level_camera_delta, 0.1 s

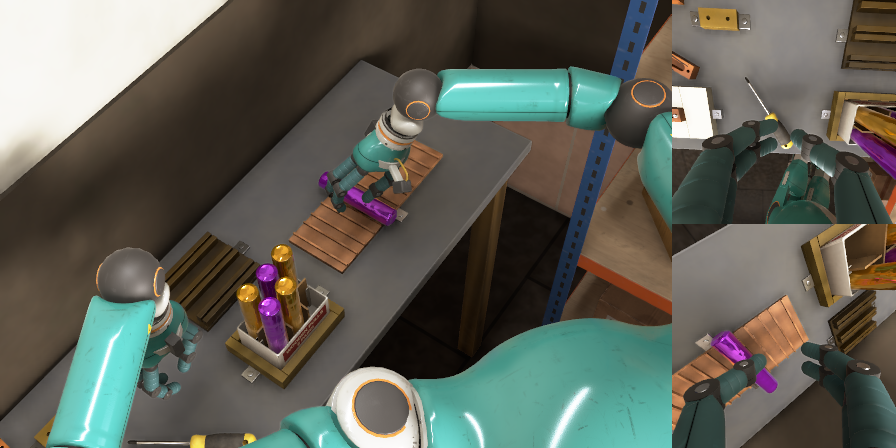R -39 1081 826, -43 90 -6, -82 -41 -40, 38, tips 0 -28 145, 12 27 147, -12 27 146. L -282 1032 504, 0 100 -1, 61 1 80, 13, tips 0 16 146, 12 -15 146, -12 -14 147. Base. Camera 1190, -5 81 58, 100 6 0

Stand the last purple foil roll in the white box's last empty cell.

R513506526527468481499t500500500i500500500m500500500 L500500500500500500501t500501501i500500500m500500500
